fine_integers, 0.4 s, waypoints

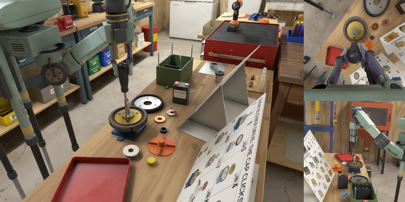R 613 -167 284, 2 -1 -100, 87 49 1, 31. Base. Camera 856 -794 570, -20 83 -53, 98 22 -2
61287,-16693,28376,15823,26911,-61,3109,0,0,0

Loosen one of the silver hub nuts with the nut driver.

61297,-16678,27703,16058,26762,-62,2196,4,6,0
